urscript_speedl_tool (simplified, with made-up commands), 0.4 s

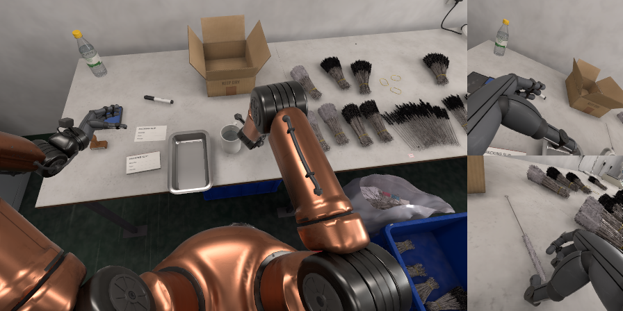R 101 795 577, -23 89 41, 87 0 49, 25, tips 13 13 91, 13 65 92, 5 37 62, -8 34 55. L -337 546 447, 85 30 44, 50 -16 -85, 81, tips 13 10 103, 18 -89 104, 3 -89 105, -11 -90 102. Camera 809, 0 87 50, 100 0 0

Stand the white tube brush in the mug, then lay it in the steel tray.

right: speedl(in_tool([-0.010, 0.001, 0.030, -0.01, 0.01, 0.00]), a=5)
right: rq_move(174)
right: set_thumb([0.000, 0.000, -0.003])
right: set_index([0.000, 0.000, 0.000])
right: set_middle([0.000, 0.000, 0.000])
right: set_ring([0.000, 0.000, 0.000])
left: speedl(in_tool([0.000, 0.000, 0.000, 0.00, 0.00, 0.00]), a=5)
left: rq_move(0)
left: set_thumb([0.000, 0.000, 0.000])
left: set_index([0.000, 0.000, 0.000])
left: set_middle([0.000, 0.000, 0.000])
left: set_ring([0.000, 0.000, 0.000])
